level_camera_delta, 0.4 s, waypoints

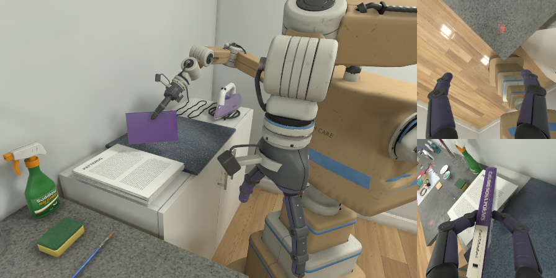R -183 365 878, -54 65 -53, -31 44 85, 16, tips 0 -17 144, 0 15 145. L 104 290 292, 0 100 0, -36 0 93, 126, tips 0 75 146, 0 -74 147. Camera 533, 2 45 89, 100 -5 0

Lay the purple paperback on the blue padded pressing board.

R558519545489474498485t500524488i500463477 L500500500500500500500
